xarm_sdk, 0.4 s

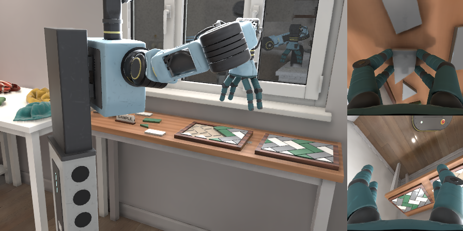R 353 -311 275, 0 0 -100, 0 100 0, 112, tips 19 -66 131, 19 66 131, -19 66 131, -19 -66 131. L 279 574 24, 0 0 -100, 93 36 0, 39, tips 19 27 131, 19 -29 131, -19 -29 131, -19 26 131. Base. Camera -346 -1018 506, 51 81 -28, 85 -53 3
right.set_servo_cartesian([352.8, -310.6, 274.8, -180.0, -0.1, 180.0])
right.set_gripper_position(850)
right.move_thumb(18.6, -65.9, 131.1)
right.move_index(18.6, 65.7, 131.2)
right.move_middle(-18.6, 65.7, 131.2)
right.move_ring(-18.6, -65.8, 131.2)
left.set_servo_cartesian([279.2, 574.1, 24.4, 179.8, -0.1, 111.2])
left.set_gripper_position(298)
left.move_thumb(18.6, 26.6, 131.0)
left.move_index(18.6, -28.8, 131.3)
left.move_middle(-18.6, -29.2, 131.3)
left.move_ring(-18.6, 26.4, 131.1)
base.move(0.0, 0.0, 0.0)

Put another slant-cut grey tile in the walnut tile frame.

right.set_servo_cartesian([352.9, -310.9, 274.8, -180.1, -0.1, 180.0])
right.move_thumb(18.6, -65.8, 131.2)
right.move_ring(-18.6, -65.7, 131.2)
left.set_servo_cartesian([323.5, 512.6, 53.2, 180.4, 0.8, 120.8])
left.set_gripper_position(184)
left.move_thumb(18.5, 17.5, 129.0)
left.move_index(18.6, -13.9, 127.3)
left.move_middle(-18.6, -15.6, 128.4)
left.move_ring(-18.6, 12.6, 127.4)
